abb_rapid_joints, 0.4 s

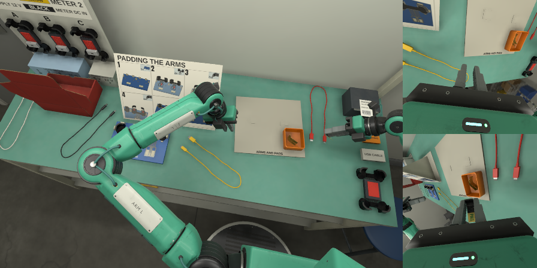R joints 82 49 -75 100 115 -66 45, 600 -123 141, 0 70 -71, 3 -71 -70, 17. L joints 111 62 -102 109 -63 77 47, 534 257 164, -1 -38 -93, 2 -93 38, 16. Torso joints 553. Base. Camera 145 271 996, 38 9 -92, 20 -98 -1
T_ROB_R: MoveAbsJ [81.8,48.6,-74.6,100.1,115.3,-65.6,45.0], vmax, fine, tool0;
T_ROB_R: g_MoveTo 17.5;
T_ROB_L: MoveAbsJ [111.4,61.5,-102.3,109.2,-62.6,77.1,46.7], vmax, fine, tool0;
T_ROB_L: g_MoveTo 15.5;
Set_torso [553.2];
Set_base [0.0,0.0,0.0];

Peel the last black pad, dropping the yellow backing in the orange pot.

T_ROB_R: MoveAbsJ [81.5,49.3,-74.3,100.0,116.0,-65.5,45.8], vmax, fine, tool0;
T_ROB_R: g_MoveTo 15.8;
T_ROB_L: MoveAbsJ [108.0,57.4,-97.7,109.3,-61.5,73.7,29.5], vmax, fine, tool0;
